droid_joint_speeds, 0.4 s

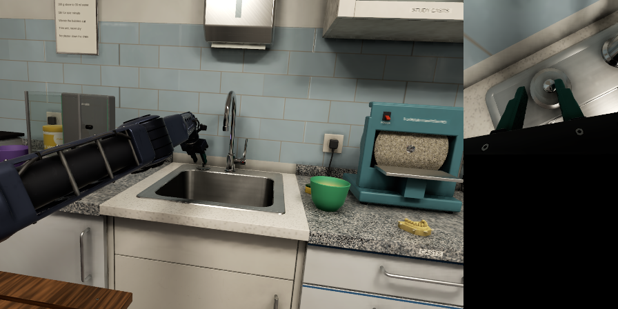R joints -73 81 71 30 -89 57 -147, 238 1070 211, 17 58 -80, 96 -27 1, 40. Camera 564 -221 499, -14 97 -19, 99 15 6

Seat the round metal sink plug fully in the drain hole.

[-0.01, 0.00, -0.01, 0.00, -0.01, 0.00, 0.01, 1.00]
